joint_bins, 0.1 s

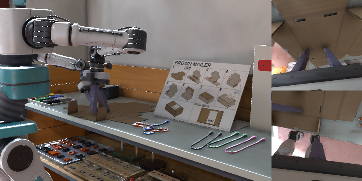R joints 84 40 -99 122 -93 82 -103, 321 -131 65, -13 2 -99, 7 -100 -3, 0. L joints 67 30 -90 94 -94 48 -29, 451 -30 19, 3 -58 -82, 100 5 0, 60. Torso joints 352. Base. Camera -577 -1350 393, 68 72 -16, 72 -69 0

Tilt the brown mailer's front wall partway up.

124 127 125 124 124 125 125 0 128 128 128 128 128 128 128 119 128 128 128 128
